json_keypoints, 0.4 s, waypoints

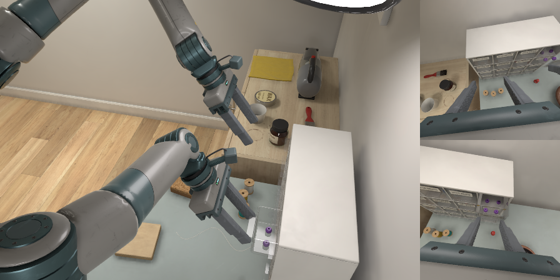R 711 134 32, 58 1 -82, 0 -100 0, 55. L 671 398 92, 57 0 -82, 0 -100 0, 80. Camera 749 -330 726, -18 71 -68, 97 24 -1
{"right": {"points": [642.0, 133.9, 130.0, 711.3, 172.1, 32.2, 711.7, 96.8, 32.0]}, "left": {"points": [602.6, 397.9, 190.7, 671.5, 347.9, 92.4, 671.2, 448.3, 92.4]}}

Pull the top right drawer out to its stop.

{"right": {"points": [572.9, 134.2, 130.5, 641.4, 167.2, 32.1, 641.8, 102.2, 32.1]}, "left": {"points": [602.2, 397.9, 190.9, 671.1, 347.9, 92.6, 670.9, 448.3, 92.6]}}
